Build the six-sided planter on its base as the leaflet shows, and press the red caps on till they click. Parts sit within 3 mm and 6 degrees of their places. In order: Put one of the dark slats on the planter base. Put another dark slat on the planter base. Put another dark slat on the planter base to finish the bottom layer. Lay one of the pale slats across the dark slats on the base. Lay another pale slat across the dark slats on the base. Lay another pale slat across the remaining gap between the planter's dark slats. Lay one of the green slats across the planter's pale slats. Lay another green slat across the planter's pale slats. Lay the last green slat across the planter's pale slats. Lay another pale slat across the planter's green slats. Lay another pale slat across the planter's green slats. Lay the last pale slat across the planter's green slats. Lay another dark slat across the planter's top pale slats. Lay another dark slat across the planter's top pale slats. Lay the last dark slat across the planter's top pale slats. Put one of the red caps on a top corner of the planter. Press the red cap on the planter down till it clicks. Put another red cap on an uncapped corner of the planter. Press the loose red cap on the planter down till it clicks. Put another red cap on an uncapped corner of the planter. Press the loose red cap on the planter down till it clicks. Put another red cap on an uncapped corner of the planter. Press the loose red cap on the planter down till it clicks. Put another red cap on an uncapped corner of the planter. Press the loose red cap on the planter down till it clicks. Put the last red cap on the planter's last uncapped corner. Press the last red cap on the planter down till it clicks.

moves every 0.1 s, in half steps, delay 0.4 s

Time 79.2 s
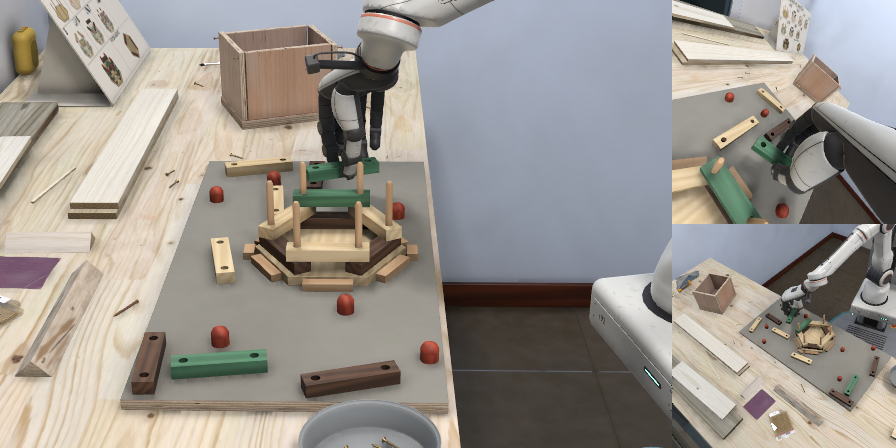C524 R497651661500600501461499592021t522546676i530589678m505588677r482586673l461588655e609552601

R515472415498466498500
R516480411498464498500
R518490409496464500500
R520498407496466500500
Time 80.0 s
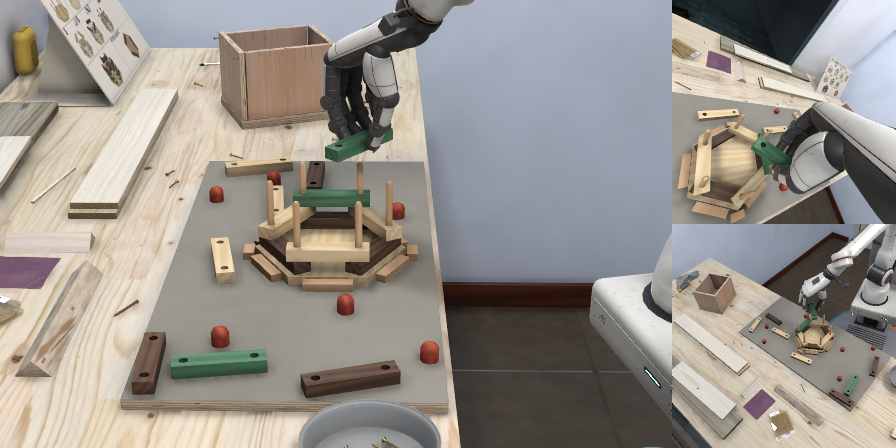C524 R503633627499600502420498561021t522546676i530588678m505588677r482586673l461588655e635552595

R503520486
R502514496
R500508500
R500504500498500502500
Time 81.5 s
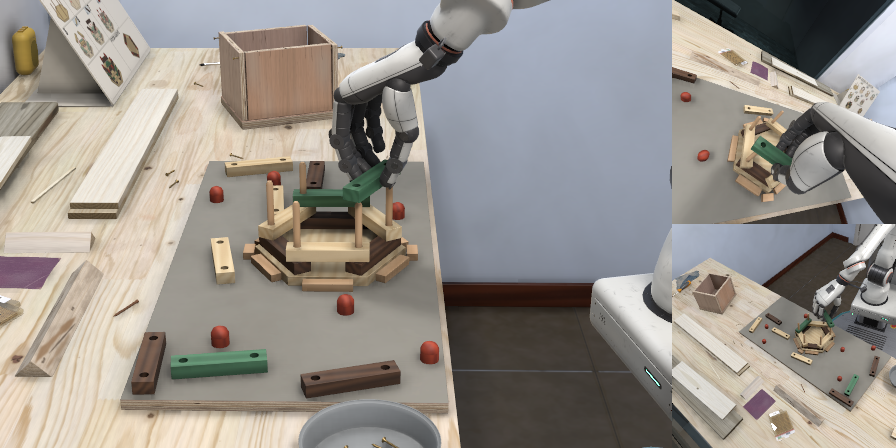C524 R506639612499600500412499547021t522546676i530588678m505588677r482586673l461588655e639553596

R504500502
R506504502498502498500
R504508500
R500510500
R500512500
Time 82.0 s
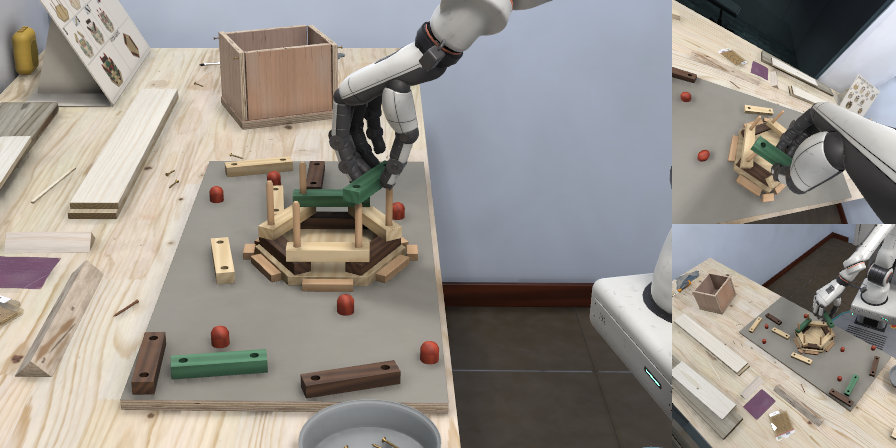C524 R506640612499600501412499547021t521546676i530588678m505588677r483586673l461587655e639553596

R500516500
R500522500
R500528502
R502536502
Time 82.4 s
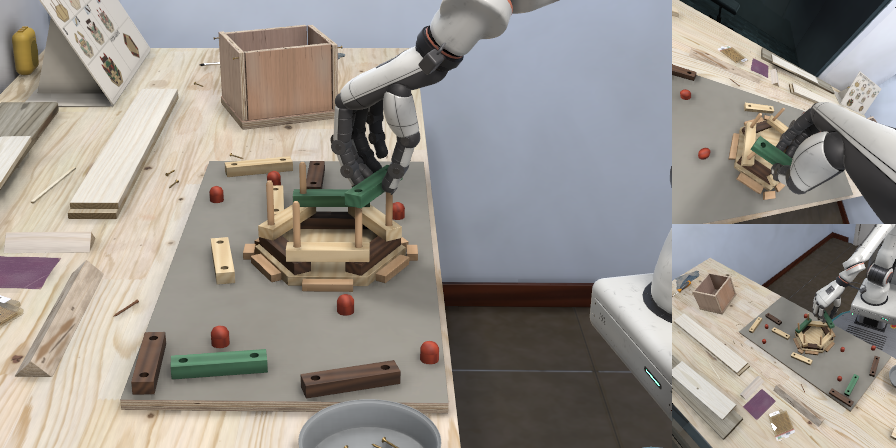C524 R507642612500600500412500548021t521546676i530588678m505588677r483586673l461587655e638552596

R502542500
R502544500
R502540500
R500526500
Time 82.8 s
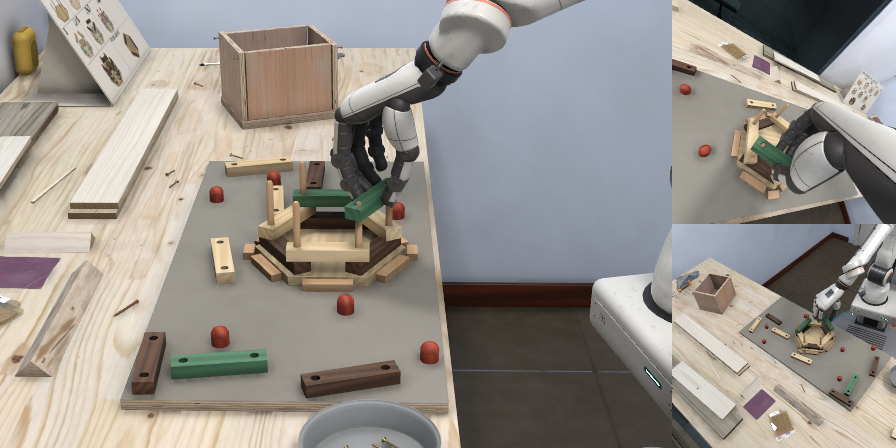C524 R507649612500600500412500548021t521546676i530588678m505588677r483586673l461587655e636552596

R500516500
R502510500
R502506500
hold
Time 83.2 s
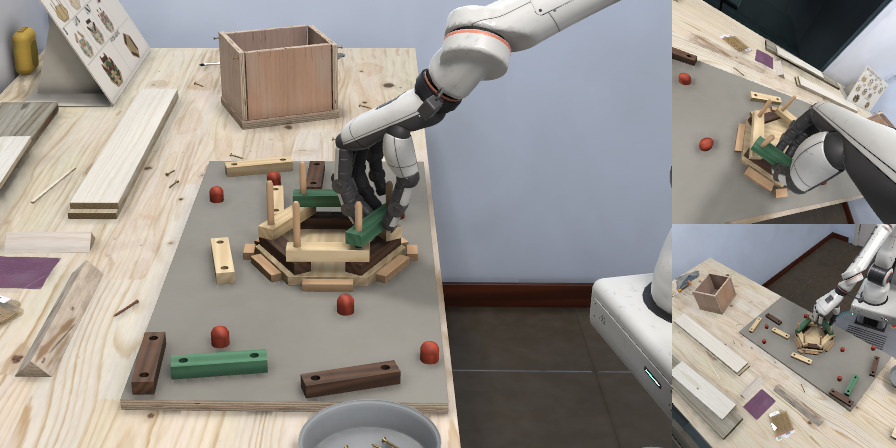C524 R507657612500600500412500548021t521546676i530588678m505588677r483586673l461587655e633552596

hold
Rt500507498i500495499m500499500r500499499
R502502502t501500500i500499500m500499500r500499500
Rt500499500i500501500m500501500r500501500l500501500
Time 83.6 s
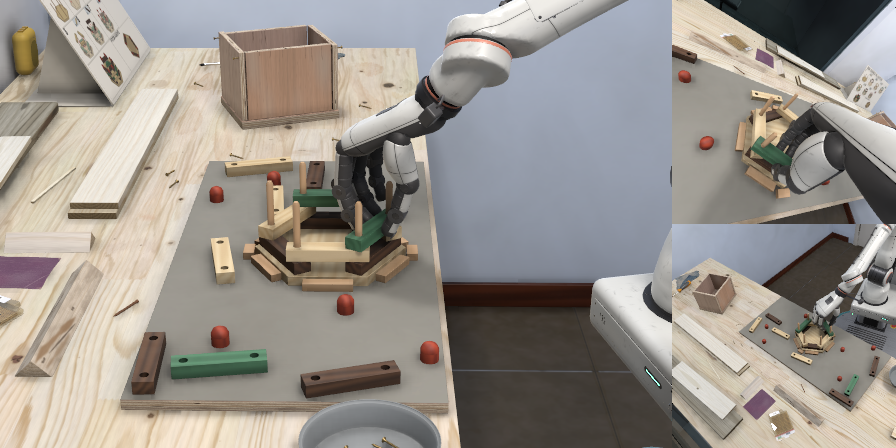C524 R507658612500600500412500548021t521545676i530588678m505588677r483586673l461587655e633551596

R502500500t500499500i500502500m500502500r500502500l500502500
R500496500t499498500i500502500m500503500r500503500l500503500
R500488500t500498500i500503500m500503500r500503500l500503500
R500472500t500494500i500506500m500506500r500509500l500510500
R500454500m500505501r500509500l500511500
R500430500t500496501m500504501
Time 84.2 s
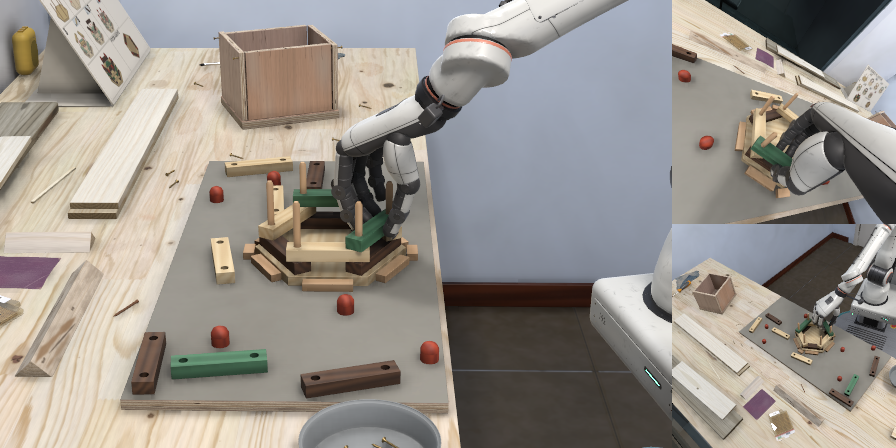C524 R507658612500600500412500548026t522543676i530591678m505590677r483588673l461589655e633552596

R498416498500496500500t500498501
R489438487500482500500
R480470475500470500500
R472494466500464498500
